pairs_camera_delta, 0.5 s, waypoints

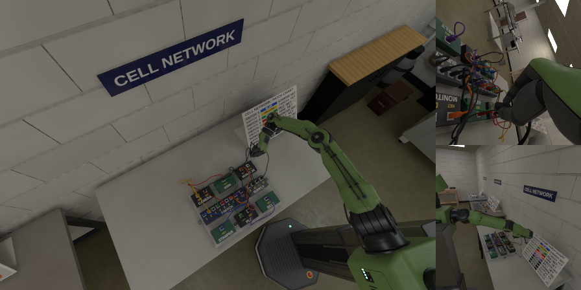R 191 50 1147, -63 52 58, -1 74 -67, 2, tips 16 34 124, 16 56 126, 7 45 64, -10 43 57. Base. Camera 2116, 2 -42 -91

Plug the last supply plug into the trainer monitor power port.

position x=+6 y=+23 z=+31 rotation rx=+12.8 ry=-12.0 rz=-2.1 grip=-1 thumb thumb_x=+0 thumb_y=+7 thumb_z=-2 index index_x=+1 index_y=-6 index_z=-2 middle middle_x=+0 middle_y=+0 middle_z=+0 ring ring_x=+0 ring_y=+0 ring_z=+0 | base forward=+0 left=+0 turn_left=+0.0
